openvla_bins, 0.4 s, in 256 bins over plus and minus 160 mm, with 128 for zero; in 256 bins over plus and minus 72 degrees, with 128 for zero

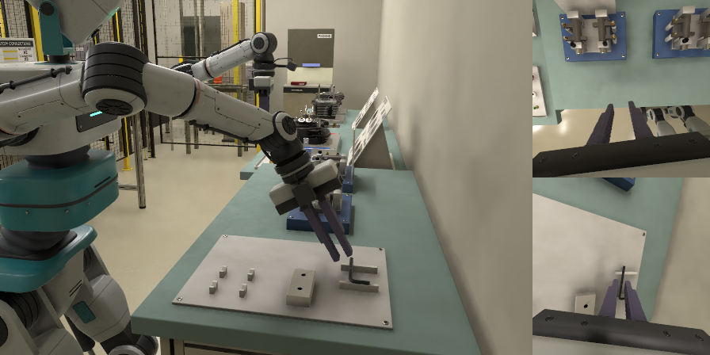R 142 140 871, 48 86 15, 85 -42 -31, 15. L -6 -144 1411, 0 96 28, -9 28 -96, 34. Base. Camera 1282, 0 -96 -28

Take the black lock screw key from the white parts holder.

135 138 129 128 128 127 30 128 128 128 128 128 128 68 128 128 128
